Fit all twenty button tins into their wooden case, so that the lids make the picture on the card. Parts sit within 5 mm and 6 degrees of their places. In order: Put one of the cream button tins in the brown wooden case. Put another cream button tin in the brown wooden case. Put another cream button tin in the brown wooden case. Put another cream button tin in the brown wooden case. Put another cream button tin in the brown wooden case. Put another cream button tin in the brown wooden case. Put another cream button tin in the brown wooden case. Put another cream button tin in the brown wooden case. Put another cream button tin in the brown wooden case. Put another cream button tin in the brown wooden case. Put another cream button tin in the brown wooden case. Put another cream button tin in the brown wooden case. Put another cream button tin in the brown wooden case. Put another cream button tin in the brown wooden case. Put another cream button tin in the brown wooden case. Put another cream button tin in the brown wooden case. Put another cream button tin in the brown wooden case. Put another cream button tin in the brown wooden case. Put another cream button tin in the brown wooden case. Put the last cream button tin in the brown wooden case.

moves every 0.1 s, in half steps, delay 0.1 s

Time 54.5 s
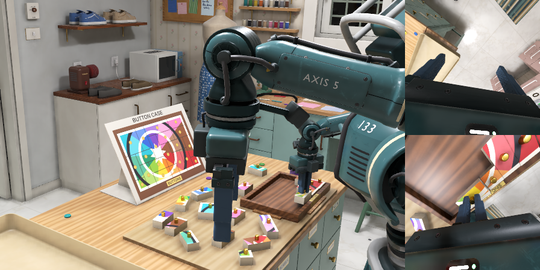C518 R590657613500600502589499546010e662582609 L511569390500600500487500401110e582531371

R502514500500500500511
hold
R500502500
hold
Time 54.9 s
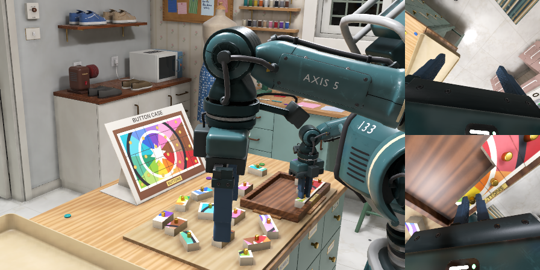C518 R590661612500600502589499546020e662582609 L511569390500600500487500401110e582531371

R500496500500500500509
R498482498
R492466494
R473464475
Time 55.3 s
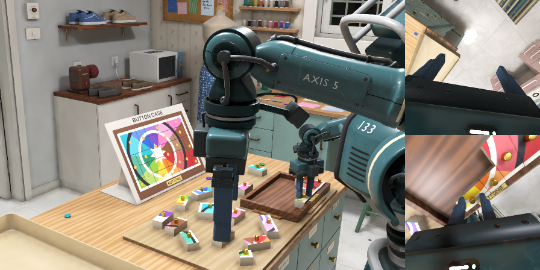C518 R590660612500600502589499546030e662582609 L511569390500600500487500401110e582531371

R448474452498498500500
R422486433500494498500
R411494425500492498500
R407498420500492500500
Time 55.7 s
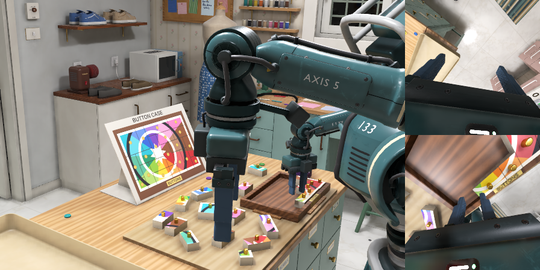C518 R582654605500600501588500547030e651581616 L511569390500600500487500401110e582531371

R407498416500490500500
R405498414500490500500
R403500416500490500500e334476502 Le498500500
R403500416498490500500e342486484
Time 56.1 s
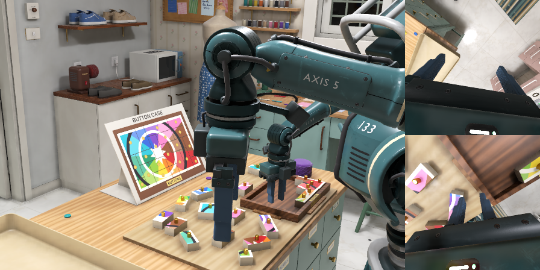C518 R559654585500600502584499554030e617574626 L511569390500600499487499401110e582531371

R403500416498490500500e353490468
R401498416500490502500e362490455
R405498416500490502500e374494443
R409502420500492502500
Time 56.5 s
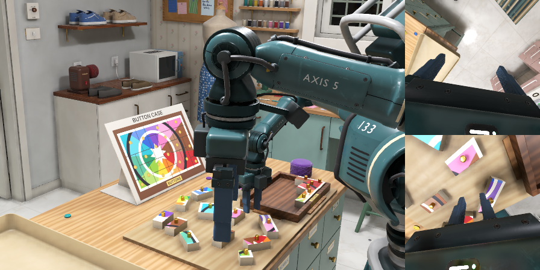C518 R538654566500600501580499560030e584571619 L511569390500600499487499401110e582531371

R419506429500494500500
R442514450
R465520471498498502500
R484516489
